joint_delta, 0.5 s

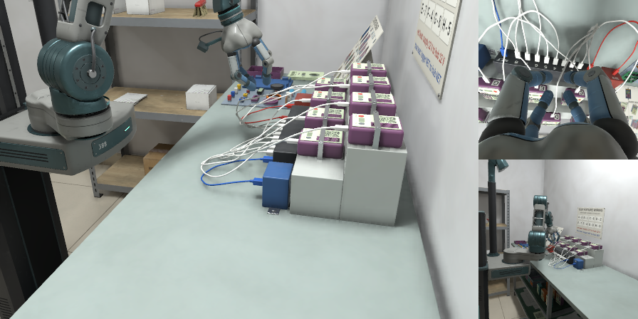R joints 34 -97 14 104 23 44 -16, 489 245 989, 38 11 -92, 44 85 28, 35, tips 0 -27 157, 27 0 158, 0 27 157, -27 0 157. Torso joints 569. Base. Camera 743 -795 1276, -26 86 -44, 96 28 -1

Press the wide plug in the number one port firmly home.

R406563582409475500459501t500500499i500500499m500500500r500500500 B500500500
